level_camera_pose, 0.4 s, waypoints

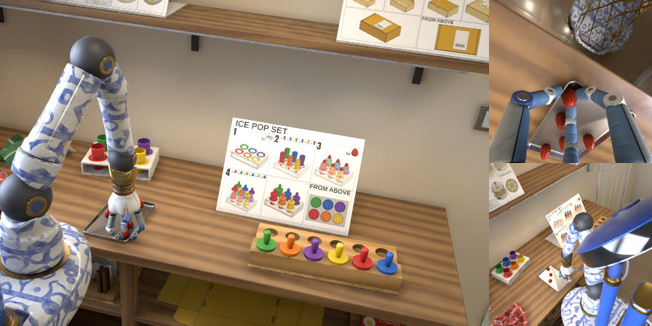R -270 941 1238, 0 100 1, -97 0 23, 22, tips 0 -23 146, 13 9 143, -15 10 144. Base. Camera 957, 4 48 88, 100 -8 0
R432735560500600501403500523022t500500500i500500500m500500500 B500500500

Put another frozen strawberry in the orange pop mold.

R431726565500600501403500523007t500507498i496496498m505495498
